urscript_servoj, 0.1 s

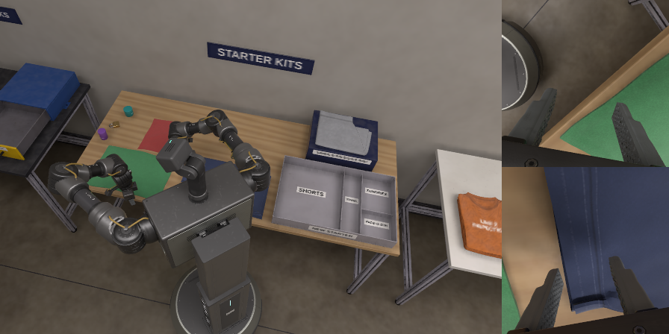R joints 81 8 -113 67 -71 3 7, 555 -147 55, -8 -8 -99, -59 -80 11, 50. L joints 92 25 -121 106 -59 -10 69, 490 192 102, 7 -2 -100, 98 -17 7, 60. Torso joints 823. Base. Camera -574 223 1681, 48 -33 -81, -52 -85 5
servoj([1.4161, 0.1472, -1.9685, 1.1687, -1.2362, 0.0453, 0.1192]) # right
rq_move(140) # right
servoj([1.6015, 0.4325, -2.1048, 1.8447, -1.0297, -0.1749, 1.1983]) # left
rq_move(117) # left
set_torso([0.823])
set_base([0.000, 0.000, 0.0000])

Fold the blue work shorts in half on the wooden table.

servoj([1.3936, 0.0862, -1.9718, 1.0301, -1.2495, 0.0756, 0.1560]) # right
servoj([1.6017, 0.4320, -2.1047, 1.8457, -1.0301, -0.1754, 1.1997]) # left
set_base([0.000, 0.000, -0.0001])
